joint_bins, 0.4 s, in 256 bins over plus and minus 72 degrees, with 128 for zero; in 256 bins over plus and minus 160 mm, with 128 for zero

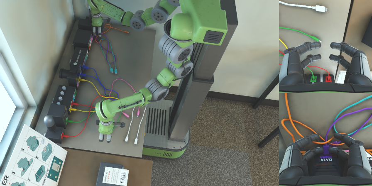R joints 16 25 10 66 130 134 24, 543 -334 27, -8 1 -100, 0 100 1, 37, tips 18 -23 142, 18 30 146, -18 14 133, -18 -13 133. L joints 42 -21 54 79 122 146 -11, 344 438 74, 0 0 -100, 0 100 0, 21, tips 19 18 131, 18 -19 131, -18 -19 131, -18 19 131. Torso joints 699. Base. Camera 206 1019 1337, 0 -57 -82, -99 -11 8

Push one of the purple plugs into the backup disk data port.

128 130 127 126 129 126 129 75 128 128 128 128 128 128 128 128 128 128 128 128 128 128 128 128 128 128 128 43 128 128 128 128 128 128 128 128 128 128 128 128 128 128 128 128
